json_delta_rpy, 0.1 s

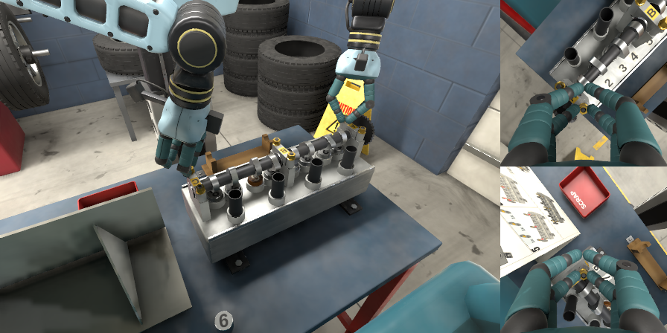R 416 -130 193, -18 -22 -96, -78 62 1, 0, tips 19 -10 129, 19 7 128, -19 12 131, -19 -12 131. L 434 237 192, 22 -22 -95, -73 -69 -1, 0, tips 19 9 129, 19 -7 129, -19 -13 130, -19 13 131. Base. Camera 800 -191 509, -66 35 -66, 47 89 0

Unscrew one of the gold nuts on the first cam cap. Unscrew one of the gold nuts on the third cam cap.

{"right": {"position": {"x": 3.3, "y": -0.4, "z": -0.1}, "rotation": {"roll": 0.0, "pitch": 0.1, "yaw": 12.1}, "index": {"index_x": 0.0, "index_y": -1.2, "index_z": -0.6}, "middle": {"middle_x": 0.0, "middle_y": -1.2, "middle_z": -0.6}, "ring": {"ring_x": 0.0, "ring_y": 1.2, "ring_z": -0.6}}, "left": {"position": {"x": 0.8, "y": 3.2, "z": 0.3}, "rotation": {"roll": -0.7, "pitch": -2.0, "yaw": 11.4}, "thumb": {"thumb_x": 0.0, "thumb_y": -2.5, "thumb_z": -1.5}, "index": {"index_x": 0.0, "index_y": 3.0, "index_z": -2.0}, "middle": {"middle_x": 0.0, "middle_y": 3.6, "middle_z": -2.0}, "ring": {"ring_x": 0.0, "ring_y": -3.6, "ring_z": -2.5}}}
